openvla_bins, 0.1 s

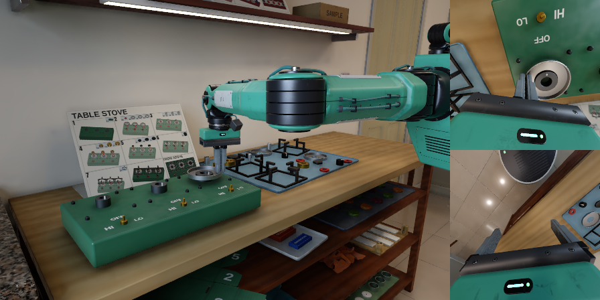R 775 -212 1204, 0 97 24, -100 2 -7, 110. L -15 54 963, 0 97 24, -94 8 -33, 3. Base. Camera 381, 0 -97 -24

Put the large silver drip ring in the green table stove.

128 128 128 128 128 128 255 128 130 129 128 128 128 0 128 128 128
